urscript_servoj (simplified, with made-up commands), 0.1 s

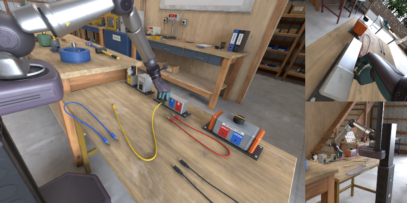R joints 10 69 17 72 113 -61 -44, 630 -112 49, 4 -2 -100, -3 -100 1, 6, tips 10 38 123, 24 60 126, 3 58 125, -10 43 56, -22 41 51. Torso joints 771. Base. Camera 53 -588 460, 62 61 -49, 73 -68 9
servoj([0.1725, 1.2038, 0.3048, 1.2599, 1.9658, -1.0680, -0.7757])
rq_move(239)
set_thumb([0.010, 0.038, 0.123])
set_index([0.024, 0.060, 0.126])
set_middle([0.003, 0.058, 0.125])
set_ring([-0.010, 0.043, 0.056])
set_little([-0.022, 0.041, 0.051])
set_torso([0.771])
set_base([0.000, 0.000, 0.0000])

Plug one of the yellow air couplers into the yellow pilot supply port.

servoj([0.1675, 1.2107, 0.3103, 1.2372, 1.9636, -1.0644, -0.7851])
rq_move(255)
set_thumb([0.019, 0.069, 0.108])
set_index([0.021, 0.041, 0.118])
set_middle([0.005, 0.043, 0.117])
set_little([-0.021, 0.041, 0.052])
set_base([0.000, 0.000, 0.0003])
